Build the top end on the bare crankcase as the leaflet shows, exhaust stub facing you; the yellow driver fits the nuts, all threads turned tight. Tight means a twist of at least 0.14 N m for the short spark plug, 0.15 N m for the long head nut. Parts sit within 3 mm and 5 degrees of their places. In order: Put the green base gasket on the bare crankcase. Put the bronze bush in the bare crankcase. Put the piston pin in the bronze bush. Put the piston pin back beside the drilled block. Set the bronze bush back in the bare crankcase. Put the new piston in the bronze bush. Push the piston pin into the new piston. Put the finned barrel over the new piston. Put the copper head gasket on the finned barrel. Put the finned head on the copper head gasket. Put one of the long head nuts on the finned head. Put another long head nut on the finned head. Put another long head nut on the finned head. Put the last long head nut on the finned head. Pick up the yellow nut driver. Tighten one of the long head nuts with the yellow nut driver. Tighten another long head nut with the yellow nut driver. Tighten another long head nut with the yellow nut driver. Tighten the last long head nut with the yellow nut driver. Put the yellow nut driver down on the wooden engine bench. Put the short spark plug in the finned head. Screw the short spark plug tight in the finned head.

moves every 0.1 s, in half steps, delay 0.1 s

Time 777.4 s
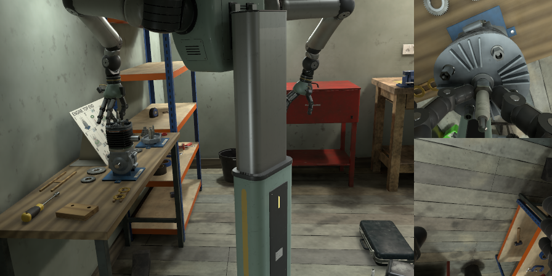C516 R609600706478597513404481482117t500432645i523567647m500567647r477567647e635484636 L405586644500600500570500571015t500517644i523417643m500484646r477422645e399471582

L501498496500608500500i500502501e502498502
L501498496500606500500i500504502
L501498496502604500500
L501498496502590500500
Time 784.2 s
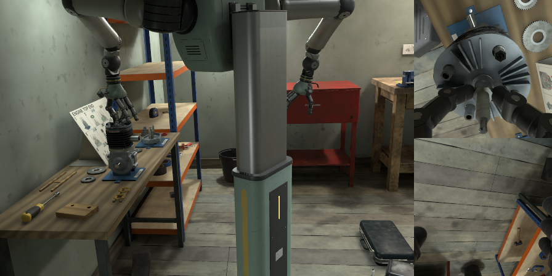C516 R610600706478597513404481482117t500432645i523567647m500567647r477567647e635484637 L405586644500600500428500569015t500517644i523418643m500484646r477418643e398472581

L501498496500606502500e500502500
L501498496500606500500e500500500
L499498496500606500500i500502501r500502500e500498500
L501498496502604502500e500500500
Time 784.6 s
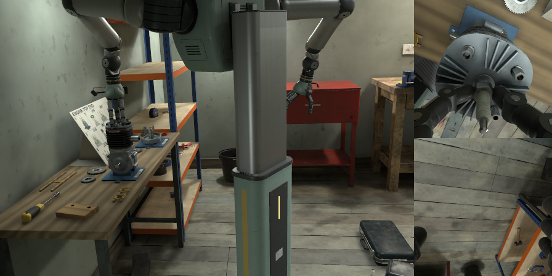C516 R609600706478597513404481482117t500432645i523567647m500567647r477567647e635484637 L405586644501600500499500600015t500518644i523421645m500485646r477420645e398472581

L501498496502606502500e502500502
L499498496500606500500e500500500
L499498496500606500500e502500502
L501498496500604500500e500500500
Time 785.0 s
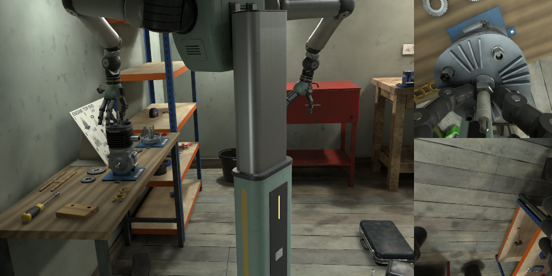C516 R610600706478597513404481482117t500432645i523567647m500567647r477567647e635484636 L405586644500600500571500571015t500518644i523423645m500485646r477422644e398472581

L501498496500606500500
L501498496500606500500
L501498496502604502500
L501498496502596502500
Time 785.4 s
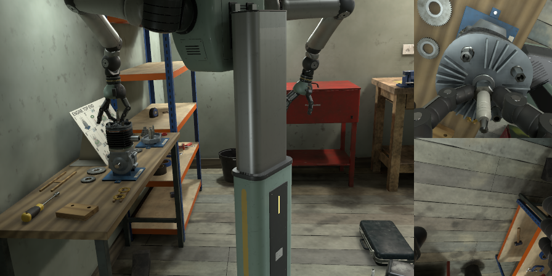C516 R609600706478597513404481482117t500432645i523567647m500567647r477567647e635484636 L405586644500600500600500499015t500518644i523423645m500485646r477422644e400468583

L501498496500592500500e526464522
L501498496500566500500e533458526
L499498496500528500500
L499498496500506500500
